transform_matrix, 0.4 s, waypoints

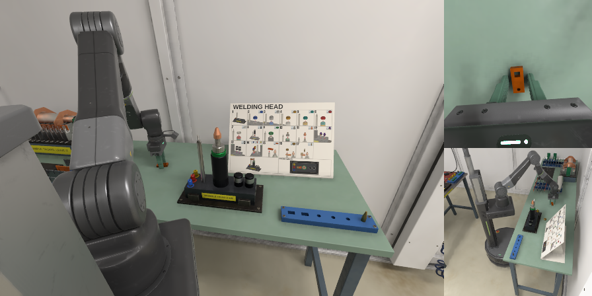R 610 -25 13, 0 0 -100, -98 18 0, 35. Base. Camera -247 -154 504, 87 -16 -46, -22 -97 -6
matrix: -0.181 -0.984 0.000 0.610 -0.984 0.181 -0.001 -0.025 0.001 0.000 -1.000 0.013; gripper: 0.035
base: 0.000 0.000 0.000

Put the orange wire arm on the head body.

matrix: -0.181 -0.984 0.001 0.611 -0.984 0.181 -0.001 -0.025 0.001 -0.001 -1.000 0.013; gripper: 0.010
